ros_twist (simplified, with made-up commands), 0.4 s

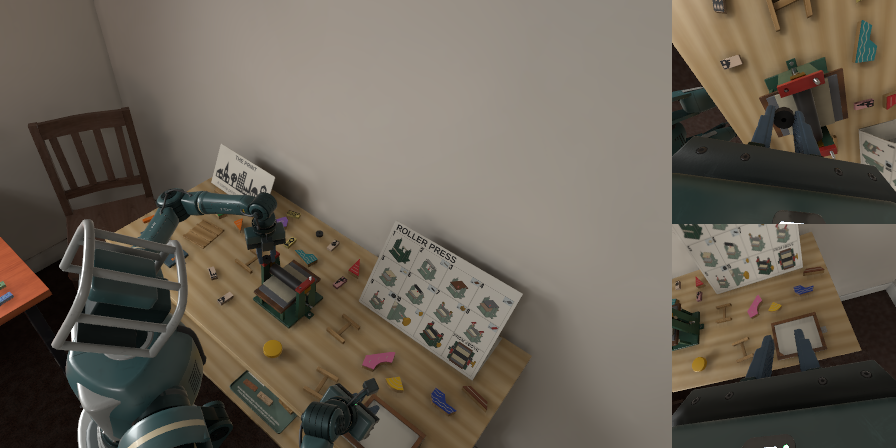R 452 -274 271, 65 25 -72, 36 -93 -1, 30. L 424 288 185, -1 -1 -100, 99 -17 0, 26. Base. Camera 125 -671 1298, 35 63 -69, 90 -44 5

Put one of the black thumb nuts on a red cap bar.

right_twist: {linear: {x: 0.000, y: 0.000, z: 0.000}, angular: {x: 0.00, y: 0.00, z: 0.00}}
right_gripper: {position: 0.030}
left_twist: {linear: {x: 0.100, y: 0.097, z: 0.011}, angular: {x: 0.00, y: 0.00, z: 0.60}}
left_gripper: {position: 0.000}
cmd_vel: {linear: {x: 0.000, y: 0.000}, angular: {z: 0.000}}
